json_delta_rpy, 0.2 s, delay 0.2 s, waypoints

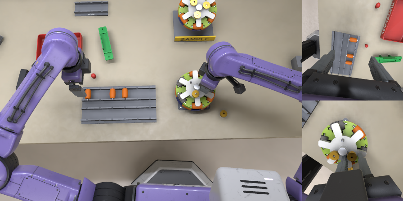R 463 -48 98, 0 0 -100, 88 -48 0, 32. L 438 365 175, 0 0 -100, 100 7 0, 94. Base. Camera 142 132 963, 29 1 -96, 5 -100 0

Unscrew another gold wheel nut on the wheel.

{"right": {"position": {"x": 4.3, "y": -0.4, "z": 0.5}, "rotation": {"roll": -0.1, "pitch": 0.0, "yaw": 29.4}, "grip": 0.23}, "left": {"position": {"x": -0.4, "y": -0.3, "z": 0.1}}, "base": {"forward": -0.2, "left": 0.0, "turn_left": 0.0}}
